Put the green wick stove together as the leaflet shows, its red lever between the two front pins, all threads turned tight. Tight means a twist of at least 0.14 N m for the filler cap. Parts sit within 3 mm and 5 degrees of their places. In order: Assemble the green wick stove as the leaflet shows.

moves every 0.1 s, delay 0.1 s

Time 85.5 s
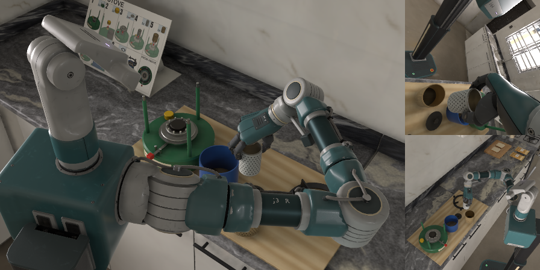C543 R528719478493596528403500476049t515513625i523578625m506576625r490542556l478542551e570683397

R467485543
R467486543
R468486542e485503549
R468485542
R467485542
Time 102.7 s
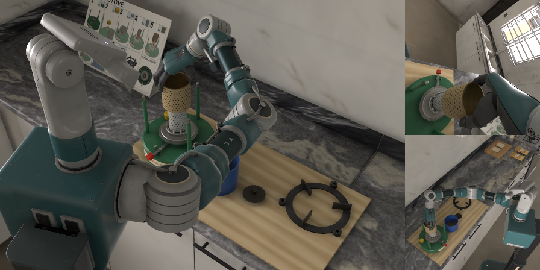C543 R480719544493596528403500476081t515500625i523596625m506596625r490543556l478542551e527685463

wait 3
R498499498
Rt499522500i499487501
hold
R499499498
hold
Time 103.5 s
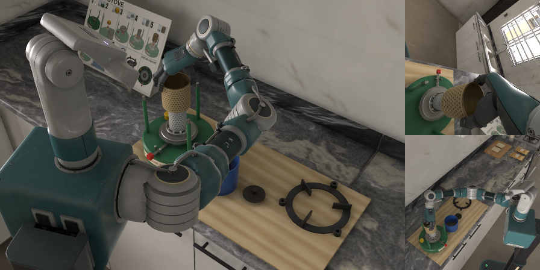C543 R480719544493596528403500476081t514500624i524596625m506597625r490543556l478542551e527685463

hold
R498509499
R498520499499500499500t502522500m501491500
R498528498
R499530499
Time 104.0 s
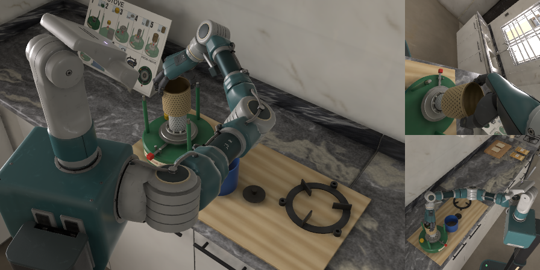C543 R480726544494596527403501476081t514500624i524596625m507597625r490543556l478542551e526688462

R499532499e496512499
R499531498e496511499
R498524499
R498518499
R498513499
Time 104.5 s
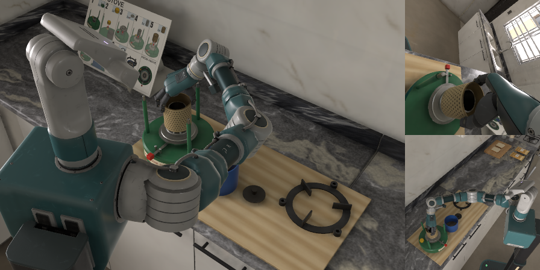C543 R480740544494596527403501476081t514500624i524596625m507597625r490543556l478542551e525693461

R498511498
R499510498
R499508499
R499505499
Rt503522500i498486501m500491500
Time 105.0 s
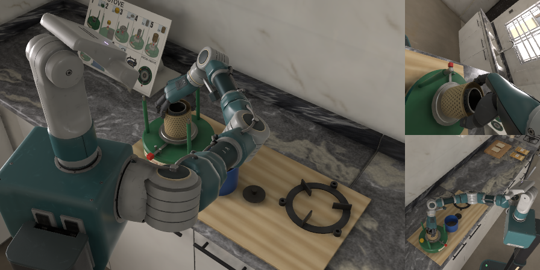C543 R480745544494596528403501476081t514500624i524596625m507597625r490543556l478542551e524696461

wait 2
Rt501511501i499493501m500496500
Rt499500500i501500500m501500500
Rt500499500i500501500m500501500
Rt500499500i500502500m500502500
Rt500499500i500502500m500502500
Rt500498500i500503500m500503500
Rt500493500i500505500m500506500r500499504l500500502
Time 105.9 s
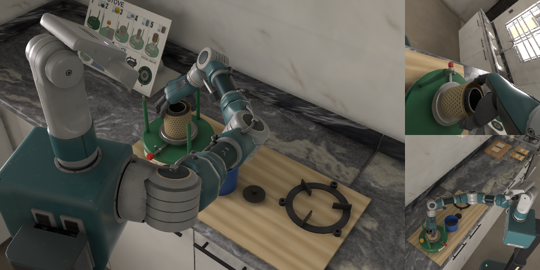C543 R480746544494596527403501476088t515497624i524600625m506599625r490543556l478542551e524696461

Ri500503500m500504500l500499503
Ri500502500r500498507l501497504
Rl501498505
R498494499t501499500m500501500r500501503l500500503
R498484499r500500502l500500503
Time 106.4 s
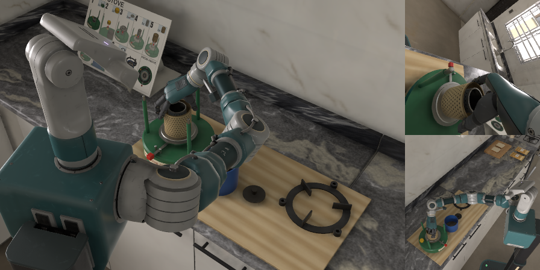C543 R480745544494596527403501476096t515491624i524604625m506603625r490541563l479539556e524696461

R499471499501499500500t500498499i500501499m500502500r500500502
R499460499501498500500r500499502l501499502
R504459491500497500500t500498499i500502499m500502500
R514465480500497500500r500499501e523487490
R525476469500496500500t500499500e533493480
